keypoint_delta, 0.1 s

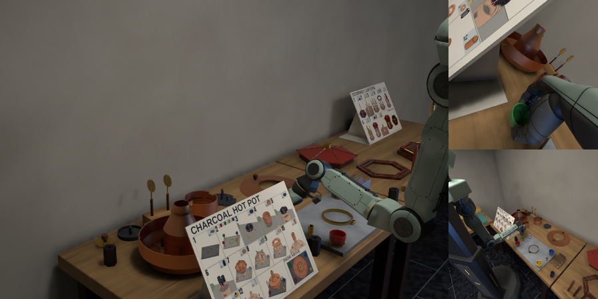R 196 833 1491, 0 100 0, -100 0 7, 48, tips 20 21 149, 31 89 150, 8 87 150, -14 48 78. Base. Camera 872, 1 34 94, 100 -2 0

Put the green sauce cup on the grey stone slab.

R501487501482501500513500500t501513498i499493499m500493499r500500496 B500500500
